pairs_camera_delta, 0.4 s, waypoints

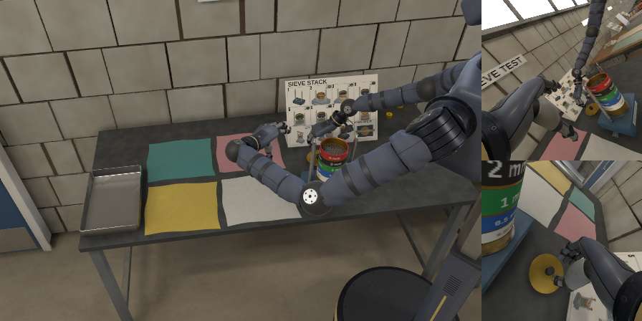R 343 -57 1855, 3 73 69, -100 5 -1, 34, tips 15 22 124, 21 71 126, 4 71 126, -13 72 122, -27 74 110. L 132 -56 1493, 40 29 87, -52 85 -4, 96, tips 15 12 123, 21 -106 124, 4 -106 125, -13 -107 122, -28 -104 102. Base. Camera 1324, -3 -72 -69

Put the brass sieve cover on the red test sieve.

R: position x=+2 y=+35 z=+34 rotation rx=+0.3 ry=+0.0 rz=+0.1 grip=-1 thumb thumb_x=+0 thumb_y=+0 thumb_z=+0 index index_x=+0 index_y=+0 index_z=+0 middle middle_x=+0 middle_y=+0 middle_z=+0 ring ring_x=+0 ring_y=+0 ring_z=+0 little little_x=+0 little_y=+0 little_z=+0 | L: position x=+0 y=+0 z=+0 | base forward=+0 left=+0 turn_left=+0.0
